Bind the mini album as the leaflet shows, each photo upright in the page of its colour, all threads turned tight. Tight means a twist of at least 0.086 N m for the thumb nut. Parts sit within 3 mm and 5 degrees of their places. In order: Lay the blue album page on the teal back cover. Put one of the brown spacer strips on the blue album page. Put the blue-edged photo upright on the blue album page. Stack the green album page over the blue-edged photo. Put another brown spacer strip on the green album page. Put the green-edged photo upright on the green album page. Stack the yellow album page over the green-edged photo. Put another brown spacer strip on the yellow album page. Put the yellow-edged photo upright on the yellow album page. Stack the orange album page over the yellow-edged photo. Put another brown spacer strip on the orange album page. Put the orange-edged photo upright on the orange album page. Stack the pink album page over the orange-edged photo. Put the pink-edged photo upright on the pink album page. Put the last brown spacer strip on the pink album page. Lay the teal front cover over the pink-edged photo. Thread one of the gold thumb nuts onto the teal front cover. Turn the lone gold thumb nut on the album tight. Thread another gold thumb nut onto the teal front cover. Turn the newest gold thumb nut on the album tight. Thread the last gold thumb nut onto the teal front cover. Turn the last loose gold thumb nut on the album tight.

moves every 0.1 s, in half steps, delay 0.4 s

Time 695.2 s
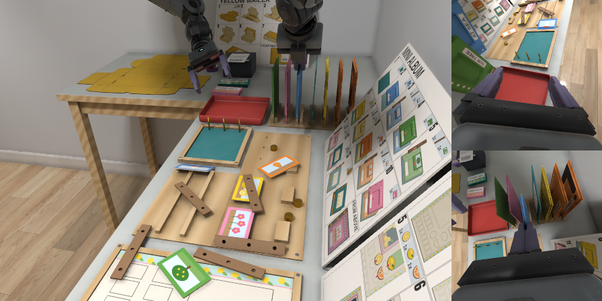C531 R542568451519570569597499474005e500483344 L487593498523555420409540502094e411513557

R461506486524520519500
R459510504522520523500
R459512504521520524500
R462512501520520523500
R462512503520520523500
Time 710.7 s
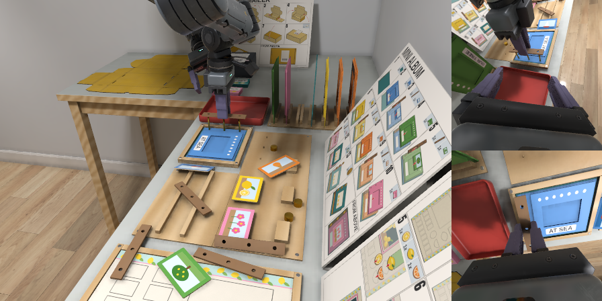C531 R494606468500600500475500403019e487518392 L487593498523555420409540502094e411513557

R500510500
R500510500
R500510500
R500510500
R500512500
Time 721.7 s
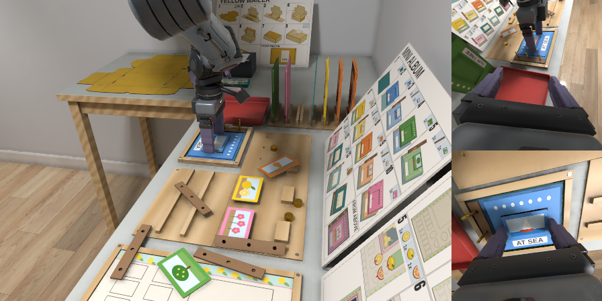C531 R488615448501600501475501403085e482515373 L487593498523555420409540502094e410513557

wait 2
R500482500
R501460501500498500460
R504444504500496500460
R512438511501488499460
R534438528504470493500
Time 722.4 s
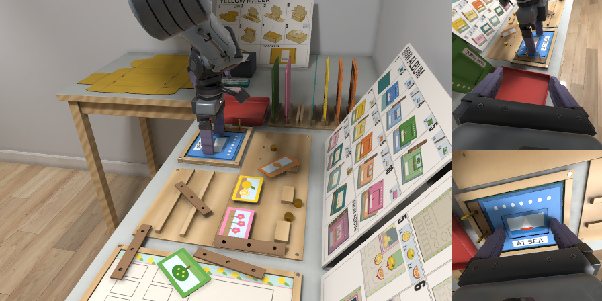C531 R488615448500600501475501403094e482515373 L487593498523555420409540502094e410513557

R558438547508450485500
R565438556509442484460
R564438555508442485460
R561436555508444485460
R561434555509446484500
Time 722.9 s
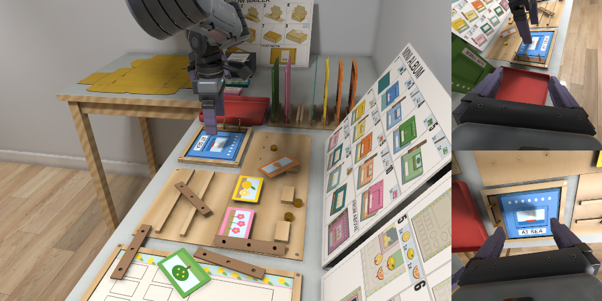C531 R493599452504600504493504400080e487514373 L487593498523555420409540502094e410513557

R561434555509444484500
R561438555509442484500e548472519
R564446558509440484500e543472518
R563458559511440485500
R563472559511440485500
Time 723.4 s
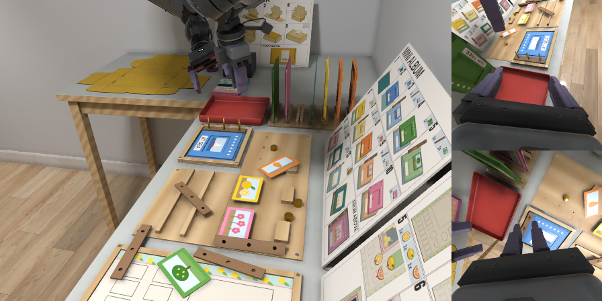C531 R512579469514597519551509415019e502507379 L487593498523555420409540502094e410513557

R561484555509442484500
R552494550508448485500
R540500539508458488500
R524502521505476494500
hold
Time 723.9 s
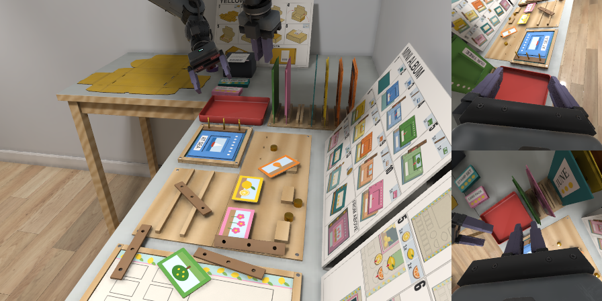C531 R527570484513593534588505452019e513499385 L488593498523555420409540502094e410513557

hold
hold
hold
R497514500500500497500
R494528500498502496500
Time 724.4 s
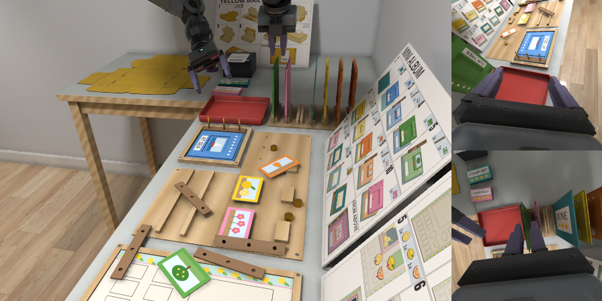C531 R535569491510591541597501476019e516497388 L488593498523555420409540502094e411513557

R494536500
R497538500500500497500
R501534499
R500528500
R500516500
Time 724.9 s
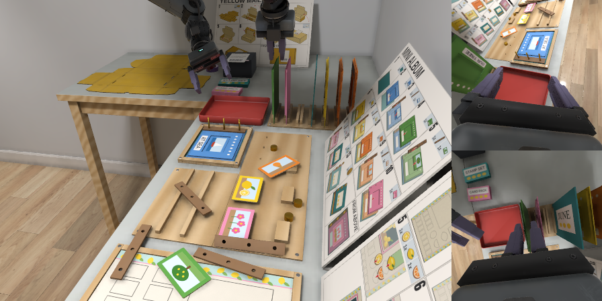C531 R534575491512591540597499475019e515499388 L487593498523555420409540502094e411513557

hold
hold
R500500500500502500481
hold
R500500500500500500500
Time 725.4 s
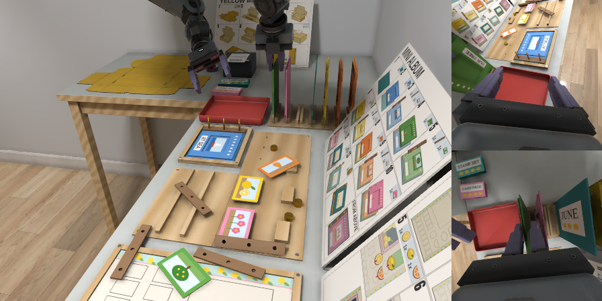C531 R534581491512591541597498475019e514500389 L487593498523555420409540502094e411513557

hold
hold
hold
hold
hold
R500478497
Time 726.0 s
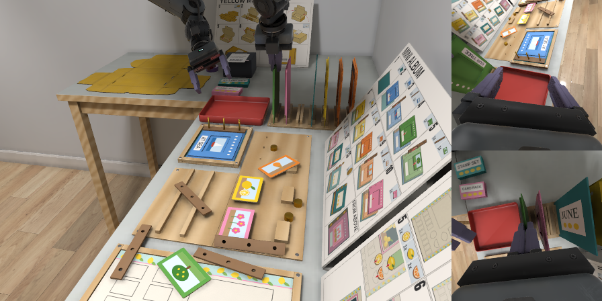C531 R534581491512591541597498475005e513500389 L487593498523555420409540502094e411513557

R497458489504500498500
R491458457512500495500
R480474420521500495500
R471482404527500494500
R472482402528500493500
R472482405529500491500
R474484404529500491500
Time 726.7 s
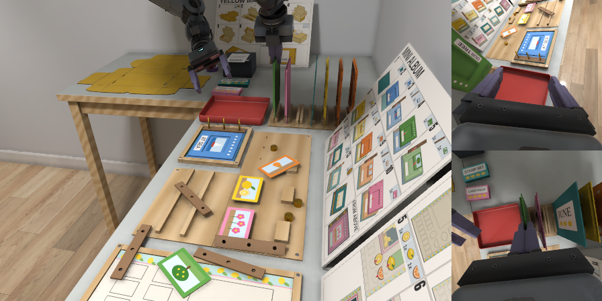C531 R532573484514588546597497475005e512497373 L488593498523555420409540502094e411513557

R474484401528498493500
R472482402528500493500
R471484412530504497500
R469490427530508503500
R471496458528512511500
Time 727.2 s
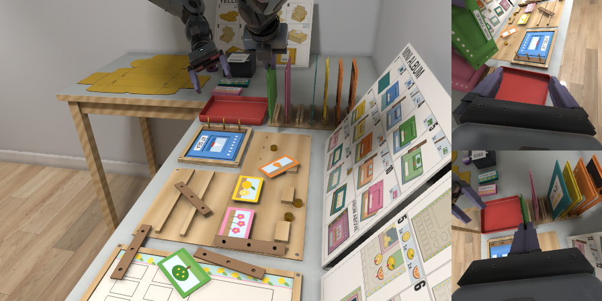C531 R525568458519572567597498474005e499481342 L487593498523555420409540502094e411513557

R471504485525518520500
R473506500525520523500
R473506500522518523500
R474508499522518523500
R474508499522520523500
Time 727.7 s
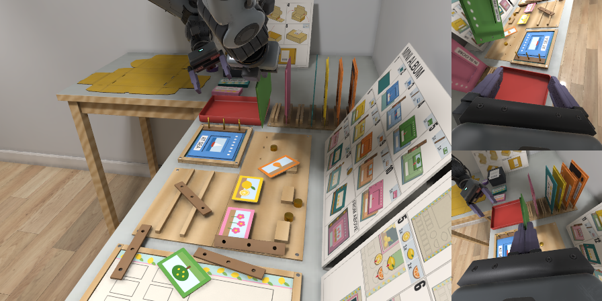C531 R518565439523553582594509468005e492472332 L487593498523555420409540502094e411513557

R474512499522518523500
R474512499522518523500
R474514499523518526500
R474516499523520526500
R476518497522520523500
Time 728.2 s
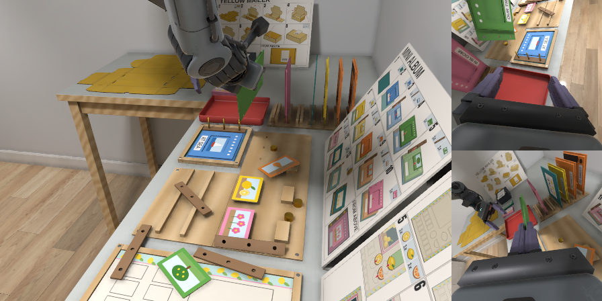C531 R509568439528539588580541456005e486479333 L487593498523555420409540502094e411513557

R474520496522518523500
R476522497522518523500
R476524497522518523500
R474528499522520523500
R474530496522520523500
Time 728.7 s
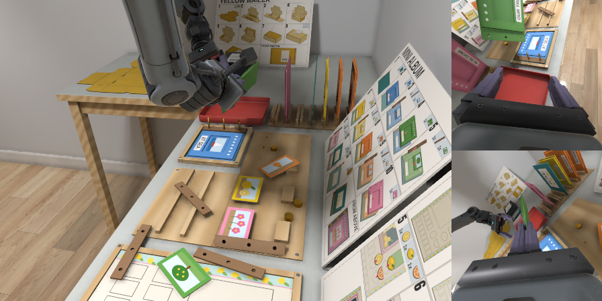C531 R503572438536528589562565455005e477488335 L487593498523555420409540502094e411513557

R474530496522518523500
R476532497521518524500
R476534497521518524500
R474536496522518523500
R476538494522520523500
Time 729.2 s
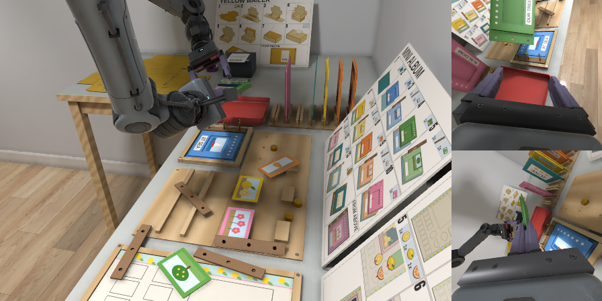C531 R496580437547517586535587464005e463499341 L487593498523555420409540502094e411513557

R477540496521520524500
R479540497521518522500
R481540497518514519500
R489536498511508512500
R497528497503504505500
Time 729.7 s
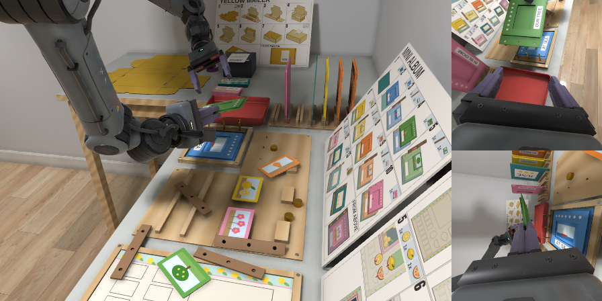C531 R489589436558512581510597478005e447508351 L487593498523555420409540502094e411513557

R500520500
R500514500
R500510500
hold
R501502501
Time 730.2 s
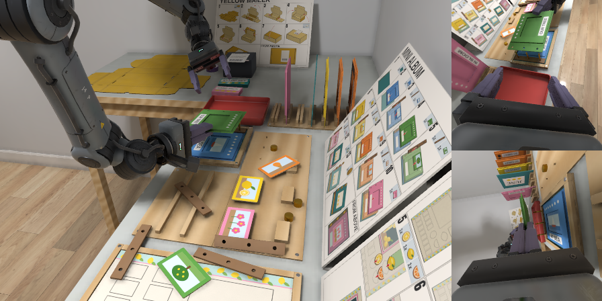C531 R486598435563511576497599488005e440514362 L488593498523555420409540502094e411513557

hold
hold
hold
hold
hold
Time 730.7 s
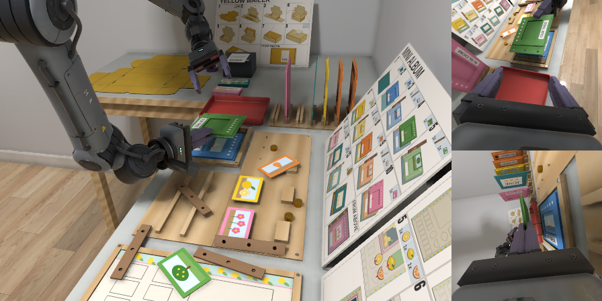C531 R486600435563511576497599488005e440515363 L487593498523555420409540502094e411513557

R497504500501500499500
R496506502
R497506503
R500508500
R500510500
R501508501
R500506500
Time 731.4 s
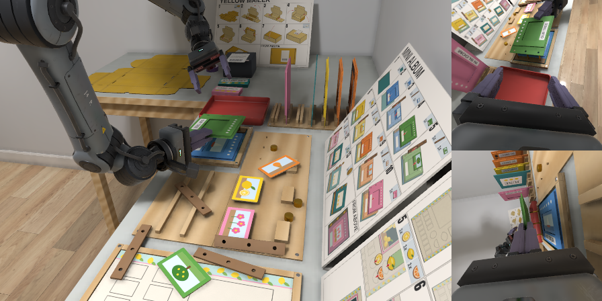C531 R486601435564510577498599488005e439515365 L487593498523555420409540502094e411513557

R500504500
hold
hold
hold
R501510501488500505500
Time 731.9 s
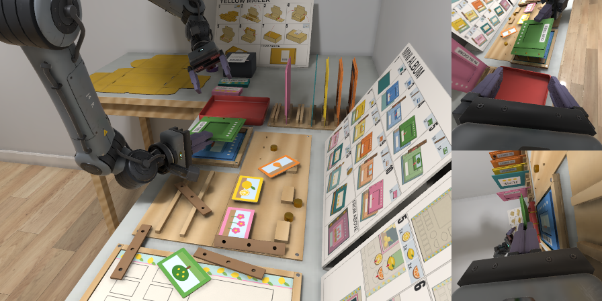C531 R486603435563511577497599488005e439517368 L487593498523555420409540502094e411513557

R502520504476498508510
R501516501482498505509
hold
hold
hold
R500500500
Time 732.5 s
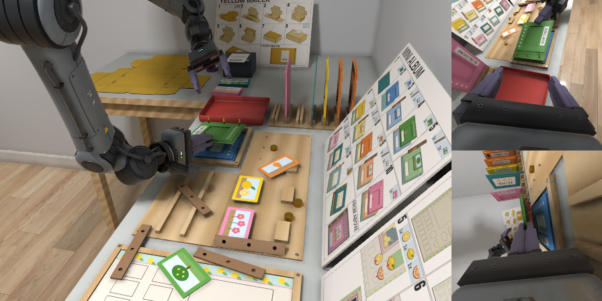C531 R486606436562521575494597478005e442515363 L488593498523555420409540502094e411513557

hold
hold
R498498487
R493498472
R488492460
R487484451499502501518
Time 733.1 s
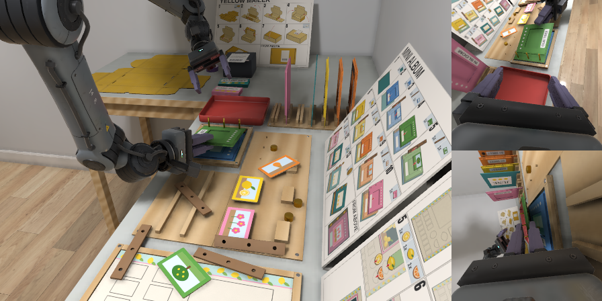C531 R486606436562522575494597477014e442515363 L487593498523555420409540502094e411513557

R495472437490500508500
R504466420479498514500
R513480404469496523500
R516502399459494530500
R519510396454494534500
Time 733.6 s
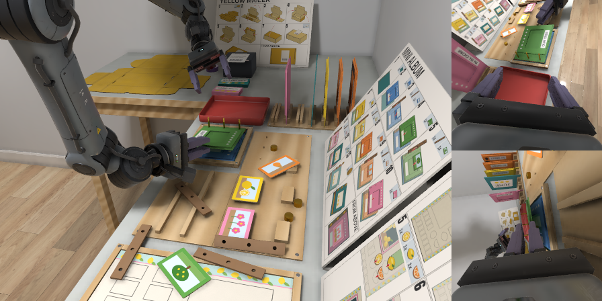C531 R484604426563524574492597476014e442509353 L487593498523555420409540502094e411513557

R518512393454494534500
R520512391455494532500
R521510390456494533500
R518508390455494535500
R517506389454494534500
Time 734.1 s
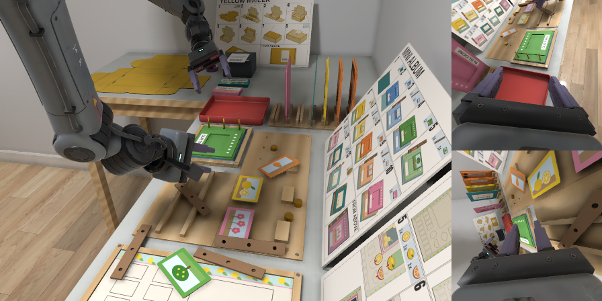C531 R488602399548562561472577443032e461485329 L488593498523555420409540502094e410513557

R517506389454494534500
R518506390455496532500
R517508400459496530500
R513512417466496526500
R507516453481498515500
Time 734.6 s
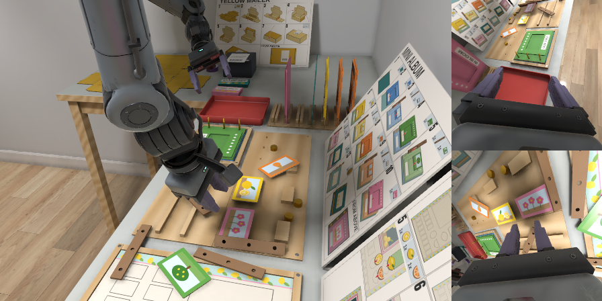C531 R493604369521594529458535416032e480465325 L487593498523555420409540502094e410513557

R502518486
R497514500499500501500
hold
hold
hold
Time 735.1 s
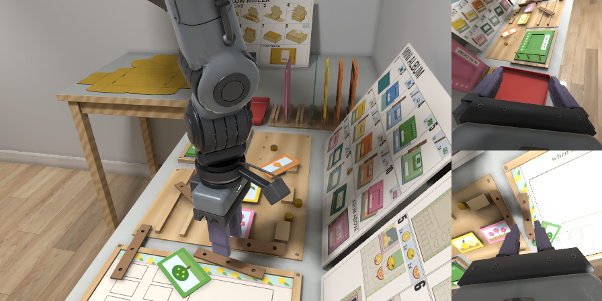C531 R497607348500600501457501410032e484465326 L488593498523555420409540502094e411513557

hold
R501512501
R501524501
R500530503
R500528500
R500524500
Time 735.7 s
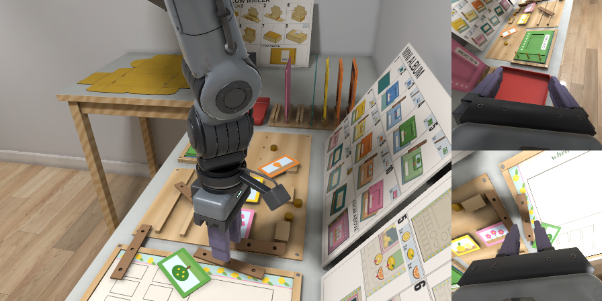C531 R496609348500600500457500410032e484467326 L488593498523555420409540502094e411513557

R500518500
R500514500499500499500
R500512500
hold
hold
